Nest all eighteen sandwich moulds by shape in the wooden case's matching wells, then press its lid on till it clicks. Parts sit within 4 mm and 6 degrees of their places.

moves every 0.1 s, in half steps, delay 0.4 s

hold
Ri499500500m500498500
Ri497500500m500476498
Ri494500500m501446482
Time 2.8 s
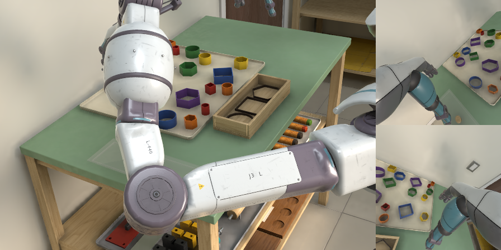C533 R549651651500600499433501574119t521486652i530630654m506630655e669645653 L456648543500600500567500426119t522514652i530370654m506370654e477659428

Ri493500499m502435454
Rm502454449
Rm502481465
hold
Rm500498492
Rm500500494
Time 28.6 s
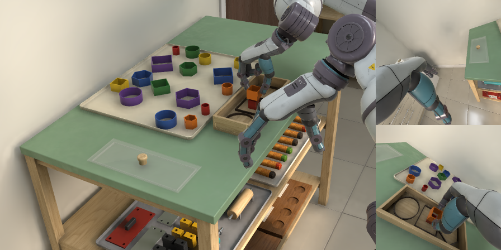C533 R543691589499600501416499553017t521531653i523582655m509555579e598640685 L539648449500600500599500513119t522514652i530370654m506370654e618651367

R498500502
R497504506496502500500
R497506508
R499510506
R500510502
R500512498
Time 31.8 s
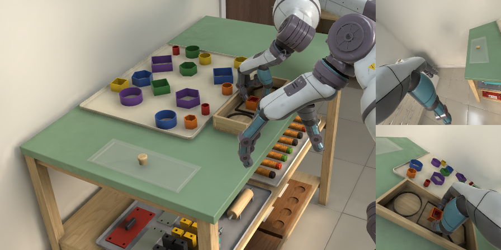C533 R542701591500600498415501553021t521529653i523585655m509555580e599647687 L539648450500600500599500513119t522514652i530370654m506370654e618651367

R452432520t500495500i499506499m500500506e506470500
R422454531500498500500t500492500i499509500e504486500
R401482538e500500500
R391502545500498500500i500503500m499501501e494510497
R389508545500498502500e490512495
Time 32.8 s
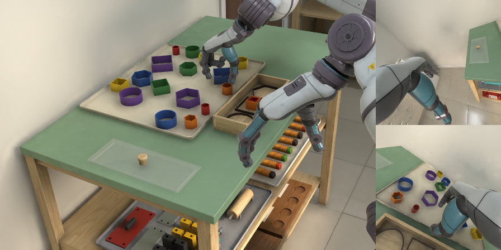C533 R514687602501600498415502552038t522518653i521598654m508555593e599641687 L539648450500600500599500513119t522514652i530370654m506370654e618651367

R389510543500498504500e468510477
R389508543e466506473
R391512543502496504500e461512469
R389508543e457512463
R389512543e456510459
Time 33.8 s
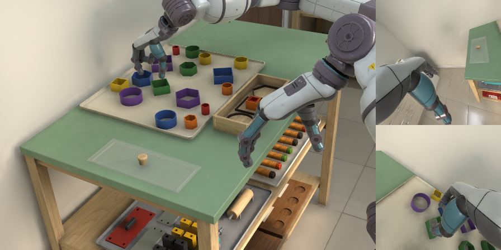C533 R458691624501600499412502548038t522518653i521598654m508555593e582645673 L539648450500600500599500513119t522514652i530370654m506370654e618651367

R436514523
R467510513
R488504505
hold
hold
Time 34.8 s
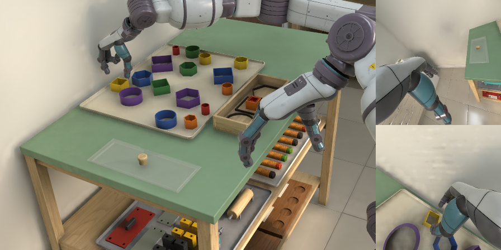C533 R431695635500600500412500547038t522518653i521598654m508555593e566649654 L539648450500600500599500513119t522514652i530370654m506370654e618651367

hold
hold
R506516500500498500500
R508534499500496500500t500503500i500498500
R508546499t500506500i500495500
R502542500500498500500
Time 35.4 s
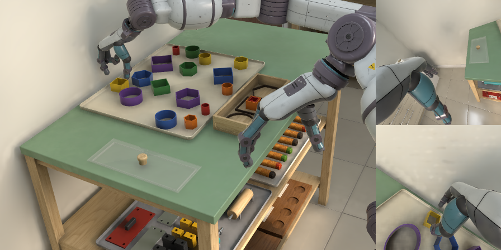C533 R430696635500600500412500547038t522518653i521598654m508555593e566649653 L539648449500600500599500513119t522514652i530370654m506370654e618651367

R500528498t500504500i500495500
Rt500503500i500496500
Rt500503500i501496500
Rt500503500i500496500
Rt500503500i500496500
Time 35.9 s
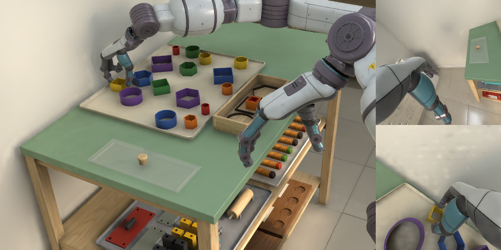C533 R432704635500600500411500545031t522523653i522594654m508555593e567653656 L539648450500600500599500513119t522514652i530370654m506370654e618651367

Rt500499500i499500500
Rt500502500i500498500
R500496500t501506499i501494499m501500497
R500478500t501509499i501491499m501500496e502482500
R502456500500498500500m500500496e504472502
R512430495500492500500t500509499i501491499m500500496e509466509
R527422490500484500500m500500496e520466524
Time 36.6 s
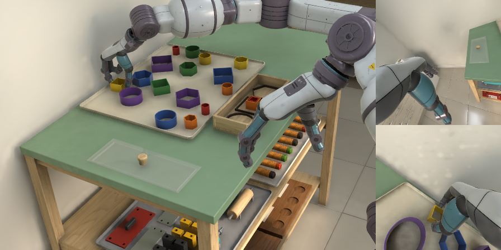C533 R432705635500600500411500545027t521525653i522590655m508555593e567654656 L539648450500600500599500513119t522514652i530370654m506370654e618651367

R550434480500474500500t500510498m500500496
R576464470500466498500i501491498m500500496
R590486466500462498500
R591496464498462498500i501490498m500500496e562506569
R591502462498462498500e559506561
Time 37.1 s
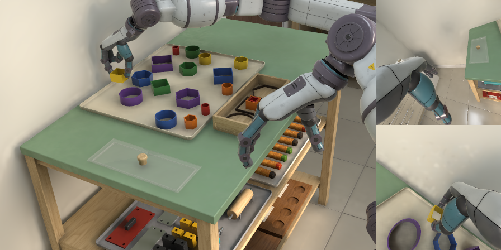C533 R434692634499600500408499540024t521527653i522589655m509555586e569648658 L539648449500600500599500513119t522514652i530370654m506370654e618651367

R593500460498462498500e561506557
R593500462498462498500t501509499m500501498e561510553
R593502462498462496500e554514546
R593502462498460496500e550516540
R591504462498460496500e551510538
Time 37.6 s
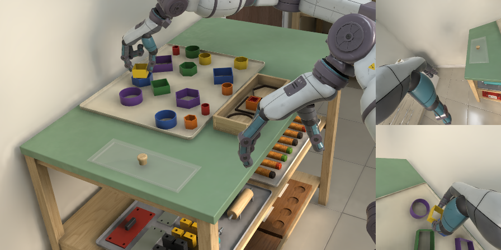C533 R455687625499600501400499510024t521527653i522589655m509555580e584647675 L539648450500600500599500513119t522514652i530370654m506370654e618651367

R591502462498462498500
R593502460498462498500
R593502462498462496500
R593502462498462496500e542506525
R591502462500462496500
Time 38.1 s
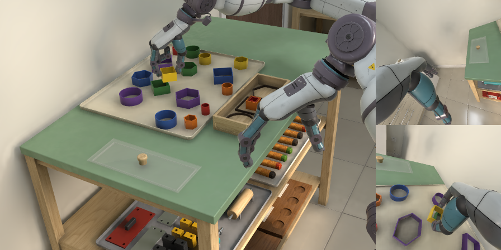C533 R478687616499600501403499476024t521527653i522589655m509556578e598650687 L539648450500600500599500513119t522514652i530370654m506370654e618651367

R593502462500460498500
R593504460500460496500
R591504462498462496500e531506515
R591506462498462496500
R591506462498462498500
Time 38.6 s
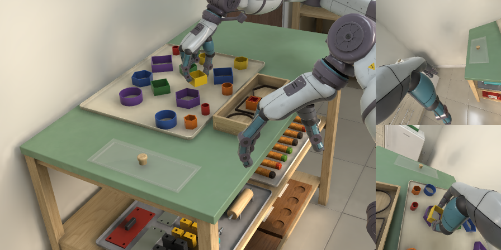C533 R502687606499600501416499446024t521527653i522589655m509556578e609652694 L539648450500600500599500513119t522514652i530370654m506370654e618651367

R593512460500468498500
R589516462500476498500e527506512
R576518468e525502510
R556514477e521504508
R531512485498498496500e510500503
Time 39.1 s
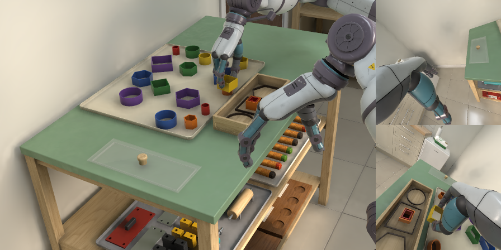C533 R525688597499600500438499422024t521527653i522589654m509556578e618655698 L539648450500600500599500513119t522514652i530370654m506370654e618651367

R512506495e504500502
hold
hold
hold
hold
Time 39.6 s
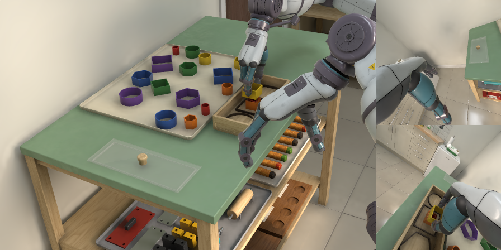C533 R542691590499600500447500415024t521527653i522589655m509556578e623656700 L539648450500600500599500513119t522514652i530370654m506370654e618651367

hold
hold
R500500502
hold
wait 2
R500500498
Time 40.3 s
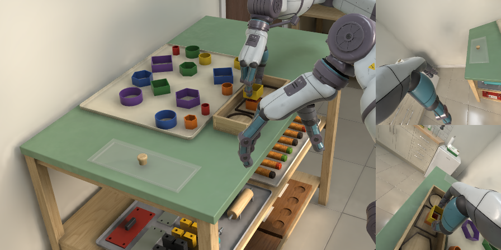C533 R542692590500600500447500415024t521527653i522589655m509556578e623656700 L539648450500600500599500513119t522514652i530370654m506370654e618651367

R501502494
R501506492500502498500
R500508494
R500510498
R500512500
R500512502
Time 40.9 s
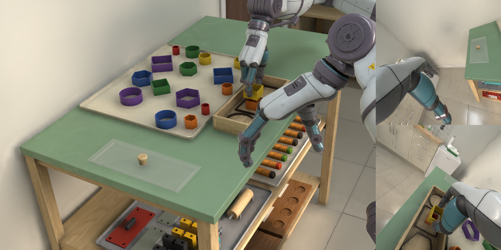C533 R542692589500600500447500415024t521527653i522589654m509556578e623656700 L539648450500600500599500513119t522514652i530370654m506370654e618651367

R500512502t502510498
R500512500
R500512500
R500512500
R500512500
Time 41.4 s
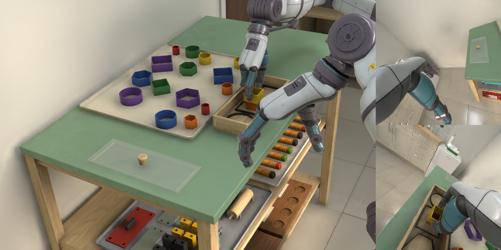C533 R542694589501600500446500416024t521527653i522589655m509556578e623657700 L539648450500600500599500513119t522514652i530370654m506370654e618651367

R500512500
R500510500
R500512500
R500512500
R502512500
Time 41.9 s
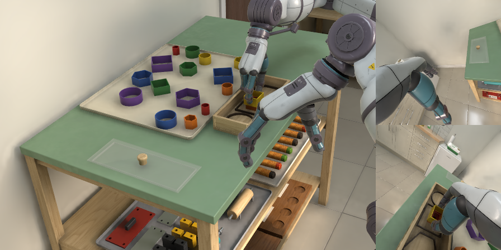C533 R542698589501600500446500416024t522527653i522589655m509556578e623658700 L539648450500600500599500513119t522514652i530370654m506370654e618651367

R502512500
R500512500
R500508500
hold
hold
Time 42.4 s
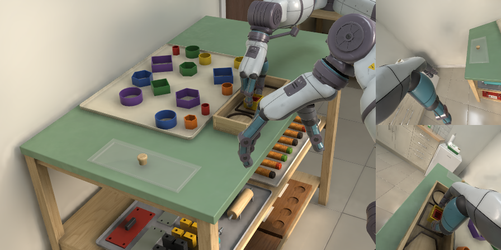C533 R542701589501600500446500416024t522527653i522589655m509556578e624660700 L539648450500600500599500513119t522514652i530370654m506370654e618651367

R500498500t500507499i501493499
Rt500502500i500498500
R500498500t500499500i500501500
hold
Rt500499500i500501500
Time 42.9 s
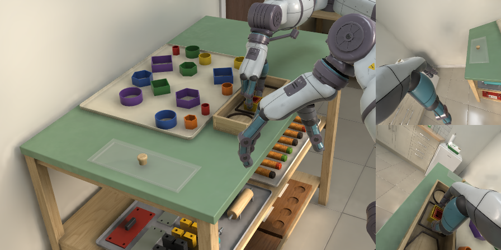C533 R542702589501600500446500416024t522527653i522589655m509556578e624660700 L539648450500600500599500513119t522514652i530370654m506370654e618651367

hold
R500496500t500497500i499503500
R500490500t500495500i499504500m500499504
R500470500t500496500m500498508
R496450502t500499500i500500499m500499510e494474497
R477434512500510500500t500497500i500503500m500500509
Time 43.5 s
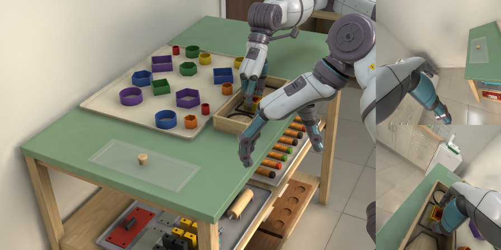C533 R542702589501600500446500416027t522525653i522591655m509556578e624660700 L539648450500600500599500513119t522514652i530370654m506370654e618651367

R452432524500520500500t500494500i500506500m500500506
R425458538500526500500t500492500i500509500
R404486550500530500500i500506500m500500502e477488490
R394508555500532500500
R392512555502532502500
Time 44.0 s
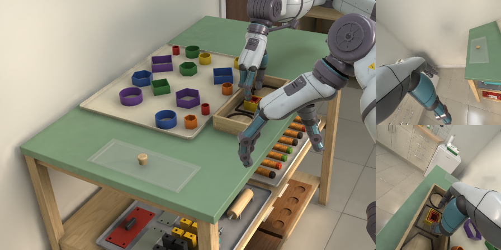C533 R541693590501600500445500417033t522521653i521594654m509554589e623656700 L539648450500600500599500513119t522514652i530370654m506370654e618651367

R394514555502532502500
R394512555502532502500e467498485
R394514555502532502500e464496483
R394514555502532504500e460496479
R392514555502532504500e456500476
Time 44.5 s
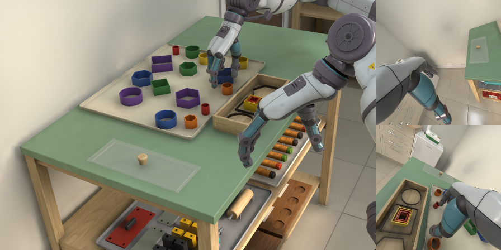C533 R518688602502600499425501433045t522513653i521603655m509554593e616654697 L539648450500600500599500513119t522514652i530370654m506370654e618651367

R394516557502532504500e458500475
R394520555502532504500e453504472
R398520553502528504500e453504470
R415518543502518504500e457504471
R438514531e472504480
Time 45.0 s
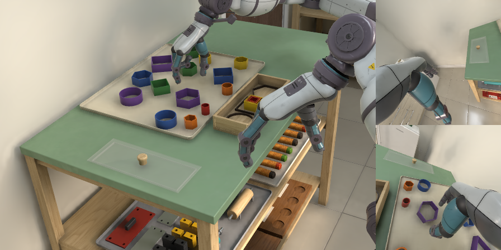C533 R491691616502600499410501456045t522513653i521603655m509554593e606654692 L539648450500600500599500513119t522514652i530370654m506370654e618651367

R467510517
hold
hold
hold
R500500500500500500500
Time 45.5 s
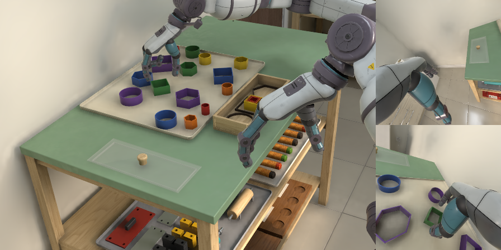C533 R468695627501600500403501474045t522513653i521603655m509554593e595654685 L539648450500600500599500513119t522514652i530370654m506370654e618651367

hold
hold
R500518500
R500534498500502500500t500503500i500498500
R500546500t500507500i500495500
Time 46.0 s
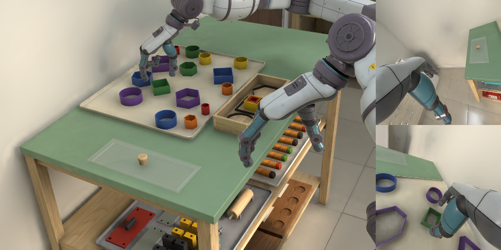C533 R467696628500600500403500474045t522513653i521603655m509554593e594655684 L539648450500600500599500513119t522514652i530370654m506370654e618651367

R498542500i500495500
R500528500i500495500
Rt500503500i500495500
Rt499503500i500495500
Rt500503500i501495500
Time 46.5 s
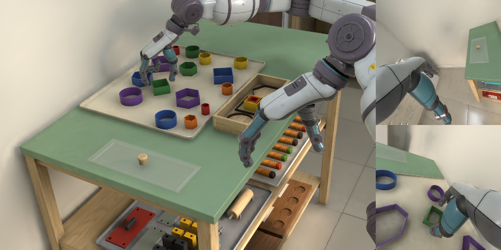C533 R467701628500600500403500475041t522516653i521601655m509554593e594657684 L539648450500600500599500513119t522514652i530370654m506370654e618651367

Rt500501500i500498500
Rt501505499i501495499m500500498
Rt501509499i501492499m500499496
R500496500i501492499
R500478500t501510499i501491499m500500496
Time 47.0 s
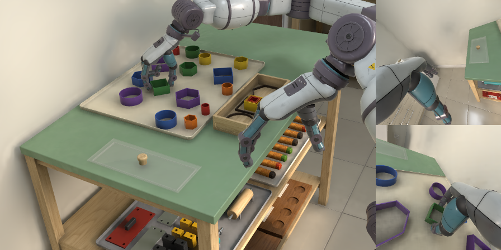C533 R467705628500600500403500475033t521521653i521594655m509554593e595659685 L539648449500600500599500513119t522514652i530370654m506370654e618651367

R502456500500498500500m500500496e498476498
R510432495500492500500m500500496e504466502
R523420488500486500500m500500496
R550432474500478500500
R577458459500474500500m500500496
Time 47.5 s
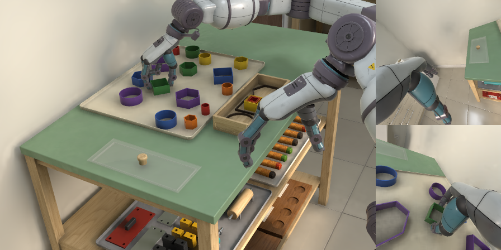C533 R467704628500600500403500475031t522522653i522593654m509553588e594659685 L539648450500600500599500513119t522514652i530370654m506370654e618651367

R592484454500472498500e543498529
R598496452500470498500e545502528
R598500450500470498500m500501498e547504528
R598502450498470498500e540506523
R598502450498470498500e538508521
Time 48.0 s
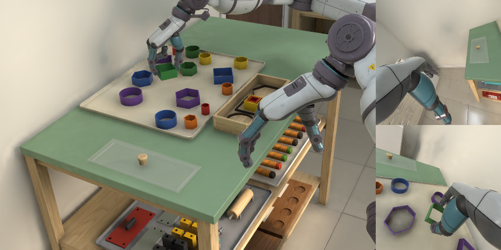C533 R476688623499600500408499462031t522522653i522593654m509554582e599653687 L539648449500600500599500513119t522514652i530370654m506370654e618651367

R598502450498470496500m500501499e536506519
R598504450500470496500e534504517
R596502450500470498500e529502514
R598504450500472498500e529506514
R598506450498472496500e527506512
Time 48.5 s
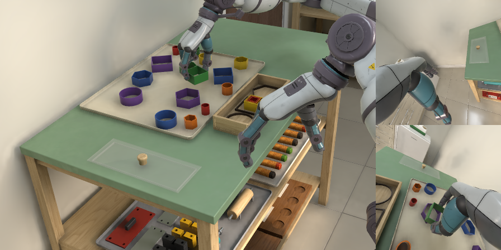C533 R501687610499600501420499439032t522522653i522593654m509555579e610654694 L539648449500600500599500513119t522514652i530370654m506370654e618651367

R596512450498474496500e525504510
R590520452500478498500
R573520462500486498500
R554516473
R529510486
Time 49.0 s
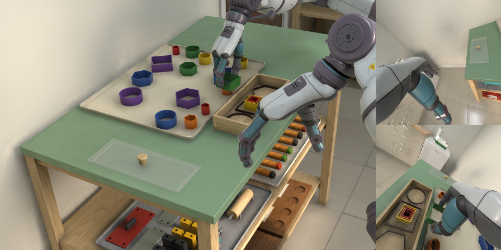C533 R525687597499600501438500422032t522522653i522593654m509555578e618655698 L539648450500600500599500513119t522514652i530370654m506370654e618651367

hold
hold
hold
R498502500498500496500
R498504502498502494500
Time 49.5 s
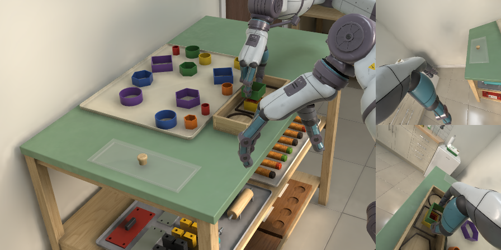C533 R542691589499600501447500415032t522522653i522593654m509555578e623656700 L539648450500600500599500513119t522514652i530370654m506370654e618651367

R496506502498504494500
R498510502
R500512500
R502512500
R500510500
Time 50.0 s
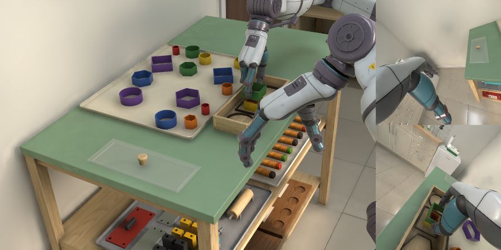C533 R542692589502600499446500416032t522522653i522593654m509555578e622657700 L539648450500600500599500513119t522514652i530370654m506370654e618651367

R500510500
R500512500
R500512500
R500512500
R500512500
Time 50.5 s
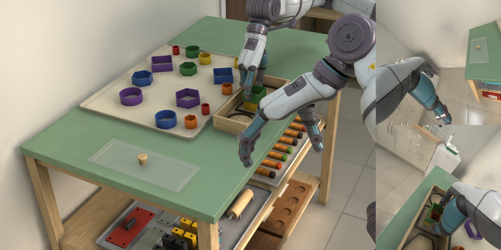C533 R542694589503600499445501416032t522522653i522593654m509555578e623658700 L539648450500600500599500513119t522514652i530370654m506370654e618651367

R500512502500498500500
R500510502
R500510500
R500510500
R498512500e500496500
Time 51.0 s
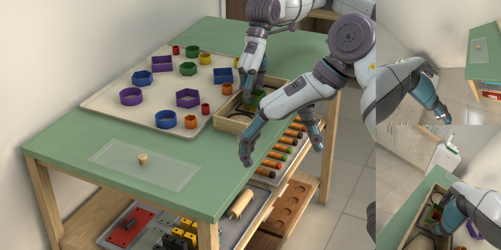C533 R542697589503600499445501416032t522522653i522593654m509555578e623659700 L539648450500600500599500513119t522514652i530370654m506370654e618651367

R498512500
R500510500
R502510500
R500510500
R500506500
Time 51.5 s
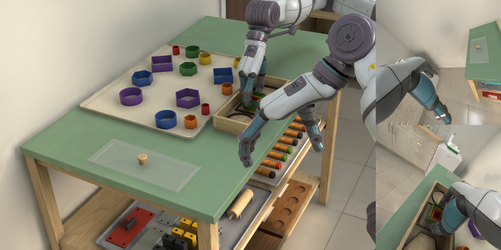C533 R542700589503600499446501416032t522522653i522593654m509555578e623660700 L539648450500600500599500513119t522514652i530370654m506370654e618651367

hold
hold
R500498500t501507499i501493499
Rt500502500i500498500
R500498500t500499500i500501500
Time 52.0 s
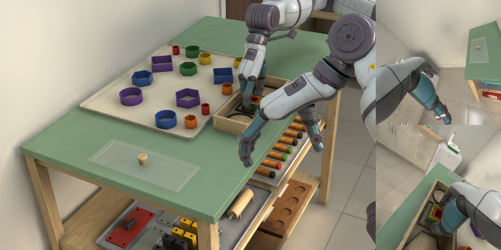C533 R542703589503600499446501416032t522522653i522593654m509555578e623660700 L539648450500600500599500513119t522514652i530370654m506370654e618651367

hold
Rt500499500i500501500
Rt500499500
R500496500t500497500i500503500
R500490500t500496500i500505500m500499504
R500472500i500504500m500500507
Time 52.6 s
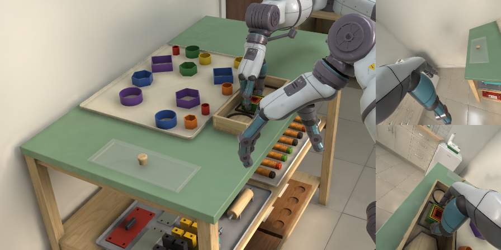C533 R542702589503600499446500416034t522520653i522595655m509555578e623660700 L539648450500600500599500513119t522514652i530370654m506370654e618651367

R500456502m500500507
R497440508502508500500m500500508
R494438519502520500500t500499500i500501500m500500507
R485456537500530502500t500495500i500505500m500500505e527472508
R478480554500534502500t500492500i500508500m500500503
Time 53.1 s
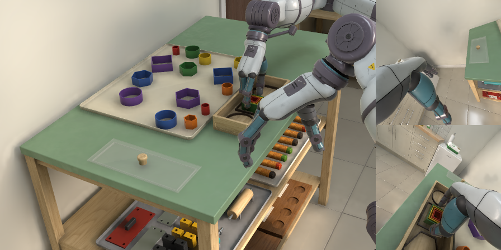C533 R542699589503600499446500416040t522516653i522600655m509555584e623660700 L539648450500600500599500513119t522514652i530370654m506370654e618651367

R475496564500536502500
R475506566500536500500
R475510564502538500500
R475512562502538502500t500499500
R475512562502538502500
